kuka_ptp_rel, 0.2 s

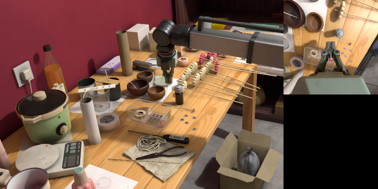R joints 30 95 184 178 -14 -87 75, 757 -474 893, -1 -28 -96, -96 25 -7, 1. Torso joints 546. Base. Camera 812 755 1534, 4 -87 -49, -99 2 -12

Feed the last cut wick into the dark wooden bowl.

PTP_REL {A1 0.64, A2 -0.24, A3 15.6, A4 15.7, A5 -2.94, A6 3.48, A7 -5.28}
GRIP(0.5)
